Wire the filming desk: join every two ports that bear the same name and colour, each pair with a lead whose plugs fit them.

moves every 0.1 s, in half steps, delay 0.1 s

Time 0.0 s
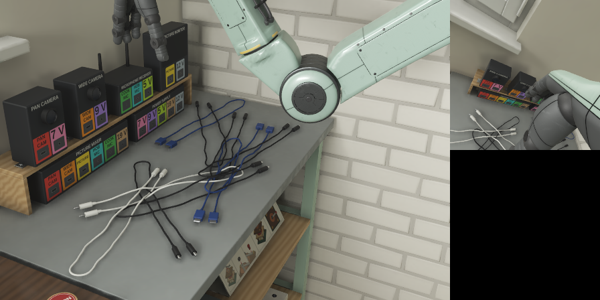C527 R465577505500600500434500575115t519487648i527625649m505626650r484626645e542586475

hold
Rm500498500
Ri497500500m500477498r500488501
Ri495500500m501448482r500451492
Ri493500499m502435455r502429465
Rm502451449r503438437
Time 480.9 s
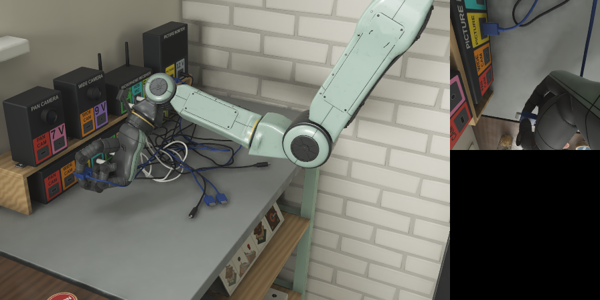C527 R427652507419513443517599498000t520542630i525566632m508554576r486552568e550625504

R515486558
R520484571
R517484583498496501500
R512486587498490501500
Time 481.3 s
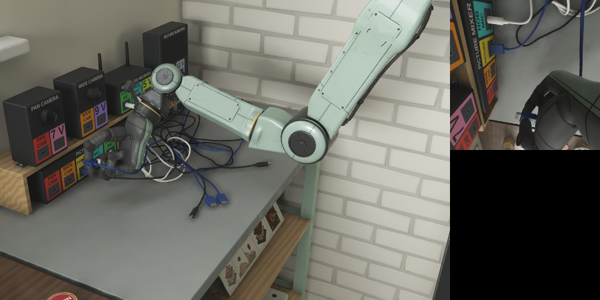C527 R430649519418513444517599498000t520542630i525566632m508554576r486552568e549624508

R509488590497488499500
R506492589497488499500
R501494578498492501500
R494498563500496500500
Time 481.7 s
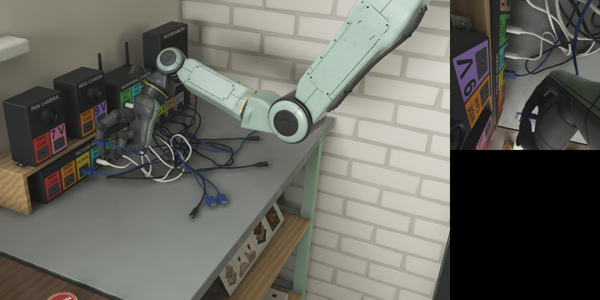C527 R433646538423511437517598497000t520542630i525566632m508554576r486552567e543617521

R489498544
R488498527
R491500511
hold
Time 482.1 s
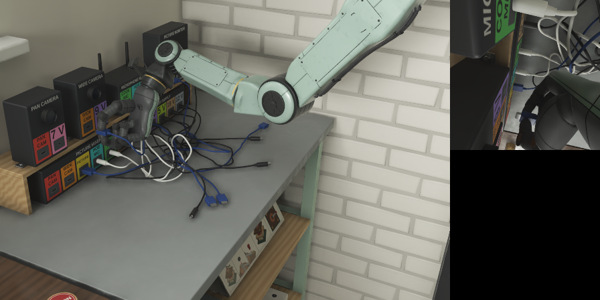C527 R431646548425511435517598497000t520542630i525566632m508554576r486552567e538612528

hold
hold
R492500503503498497500
R485498505507496496500
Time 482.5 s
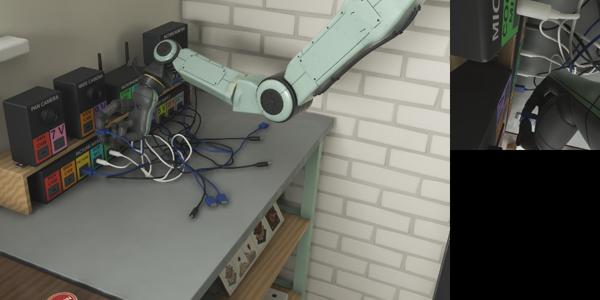C527 R430646549424511436517598497000t520542630i525566632m508554576r486552567e538611529

R482498508506496498500
R484500508
R487500506
R491498505
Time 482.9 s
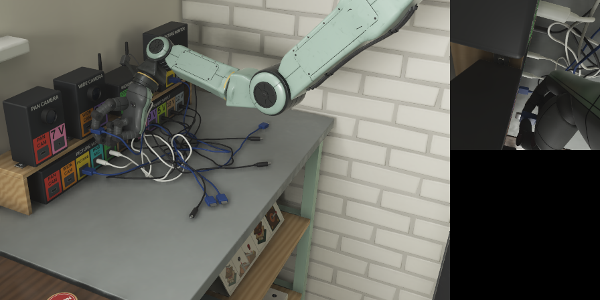C527 R427646550426515434519598501000t520542630i525566632m508554576r486552567e534608531

R495500504
R494500502
R495498504
R493498504
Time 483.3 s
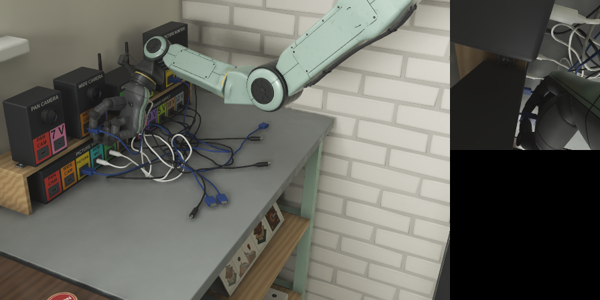C527 R426646551426515434519598501000t520542630i525566633m508554576r486552567e532606531

R491500505
hold
R492498503
hold
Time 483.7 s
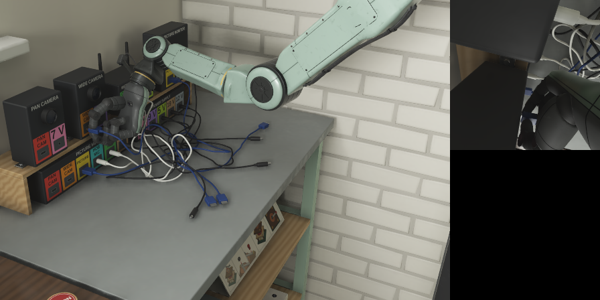C527 R425646551426515434519598501000t518543629i524566633m508554576r486552567e532606532

hold
hold
hold
hold
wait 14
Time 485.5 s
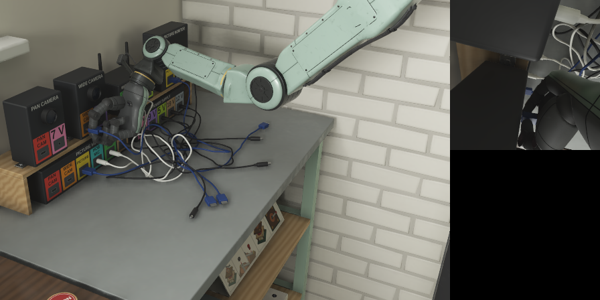C527 R425646551426515434519598501000t518543629i524566633m508554576r486552567e532606532

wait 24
R503500501
R509500497
R518500492
R524498490
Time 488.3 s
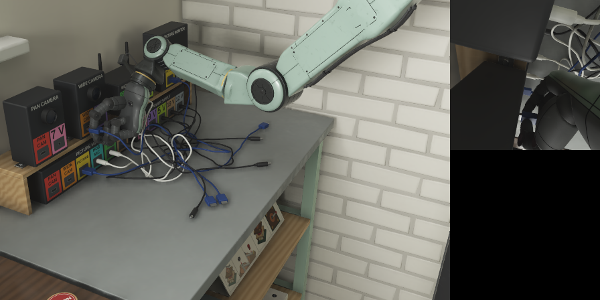C527 R426646551426515434519598501000t518543629i525566633m508554576r486552567e533607531

R516498492
hold
hold
hold
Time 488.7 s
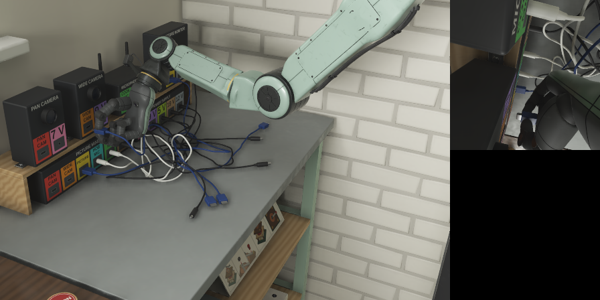C527 R429646549426515435519598501000t518543629i525566633m508554576r486552567e536610529

hold
hold
hold
hold
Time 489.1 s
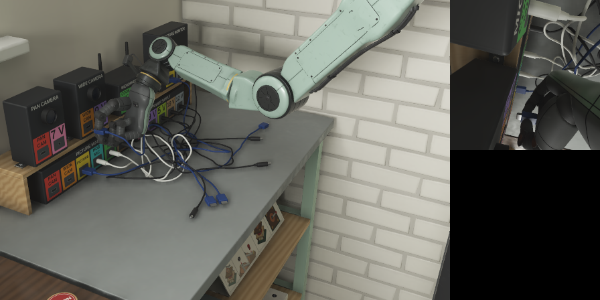C527 R429646549426515434519598501000t518543629i525566633m508554576r486552567e536609529

hold
hold
hold
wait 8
R497500505496508499500
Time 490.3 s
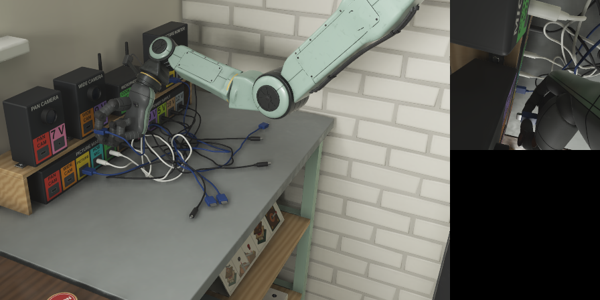C527 R429646549426515434519598501000t518543629i525566633m508554576r486552567e536609529

R494500508493514498500
R490500508496510499500
R487498506
R489500506
